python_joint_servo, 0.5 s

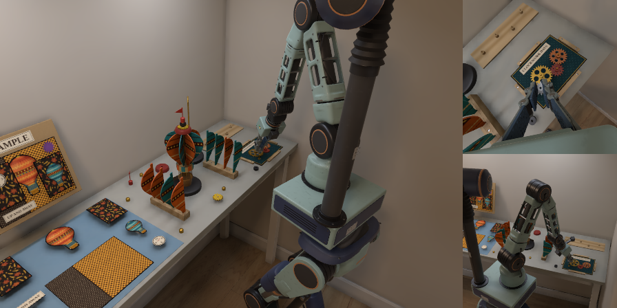R joints 16 25 -2 142 0 -16 2, 447 -137 72, 48 -16 -86, -33 -94 0, 13. Torso joints 377. Base. Camera -421 797 794, 64 -57 -52, -65 -76 3
arm.servo_j([0.287, 0.429, -0.026, 2.470, 0.004, -0.287, 0.028])
arm.gripper.move(0.013)
torso.move(0.377)
base.move(0.000, 0.000, 0.000)

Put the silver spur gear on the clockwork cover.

arm.servo_j([0.287, 0.476, -0.027, 2.493, 0.005, -0.362, 0.029])
arm.gripper.move(0.000)
